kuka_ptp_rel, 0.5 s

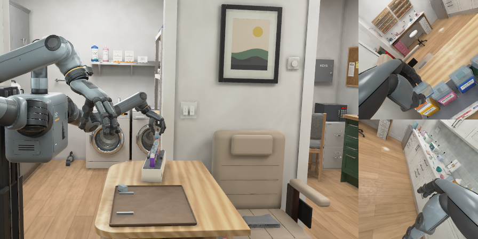R joints 94 145 -69 121 -81 81 -147, 349 -453 1261, 0 1 -100, 83 -56 0, 96, tips 17 -13 122, 29 106 123, 6 107 125, -18 107 121. L joints 15 65 26 67 70 -79 -33, 508 700 1056, 7 2 -100, -99 8 -7, 17, tips 16 -29 123, 25 -63 125, 6 -63 124, -14 -43 57. Torso joints 696. Base. Camera 520 -1507 1424, 5 99 -13, 100 -5 3

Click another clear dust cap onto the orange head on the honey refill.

R: PTP_REL {A1 -0.01, A2 -0.02, A3 0.04, A4 0.03, A5 0.00, A6 0.03, A7 0.05}
L: PTP_REL {A1 6.91, A2 1.71, A3 -3.79, A4 -12.29, A5 0.70, A6 1.80, A7 -7.34}
L: GRIP(2.7)
